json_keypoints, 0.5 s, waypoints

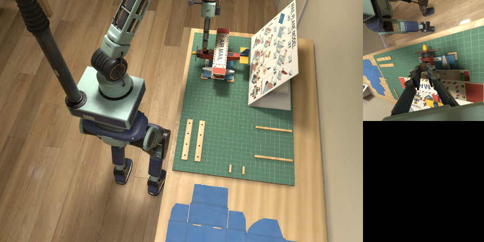R 364 -310 1019, -47 -6 -88, 87 13 -47, 18. Base. Camera -706 -512 2176, 48 14 -87, 27 -96 -1
{"arm": {"points": [419.5, -302.5, 1124.9, 347.0, -312.7, 1028.0, 380.1, -307.9, 1010.1]}, "base": [0.0, 0.0, 0.000]}

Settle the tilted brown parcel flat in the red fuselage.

{"arm": {"points": [374.2, -309.8, 1139.4, 338.7, -314.8, 1023.8, 370.2, -310.4, 1018.4]}, "base": [-0.2, 0.0, 0.000]}
